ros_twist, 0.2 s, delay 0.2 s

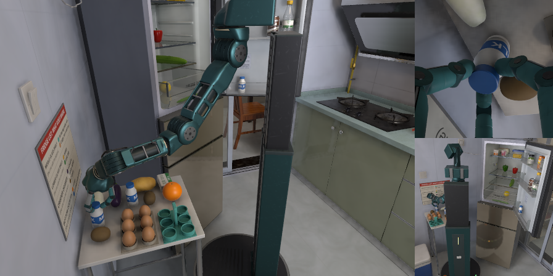R 533 340 918, 30 0 -95, -81 52 -25, 26, tips 0 -20 152, 19 11 152, -19 11 152. Base. Camera 16 1031 1529, 14 -90 -42, -99 -14 -2

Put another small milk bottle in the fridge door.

twist: {linear: {x: -0.019, y: -0.130, z: 0.128}, angular: {x: -0.03, y: 0.28, z: -0.32}}
gripper: {position: 0.011}
thumb: {thumb_x: 0.000, thumb_y: 0.000, thumb_z: 0.000}
index: {index_x: 0.000, index_y: 0.000, index_z: 0.000}
middle: {middle_x: 0.000, middle_y: 0.000, middle_z: 0.000}
cmd_vel: {linear: {x: 0.000, y: 0.000}, angular: {z: 0.00}}
